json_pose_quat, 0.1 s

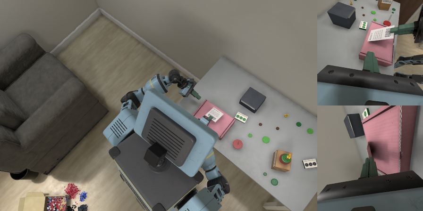R 429 88 137, 81 13 -57, -56 -10 -82, 0. L 470 236 146, 22 -75 -62, -96 -28 -1, 0. Base. Camera 53 -243 1689, 12 36 -92, 76 -63 -15
{"right": {"position": [0.429, 0.088, 0.137], "rotation": [0.352, -0.677, 0.573, -0.299], "gripper": 0.000}, "left": {"position": [0.470, 0.236, 0.146], "rotation": [0.258, 0.719, -0.543, 0.349], "gripper": 0.000}, "base": [0.000, 0.000, 0.000]}

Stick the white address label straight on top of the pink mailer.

{"right": {"position": [0.422, 0.087, 0.123], "rotation": [0.351, -0.677, 0.573, -0.298]}, "left": {"position": [0.474, 0.203, 0.135], "rotation": [0.258, 0.720, -0.541, 0.350]}}
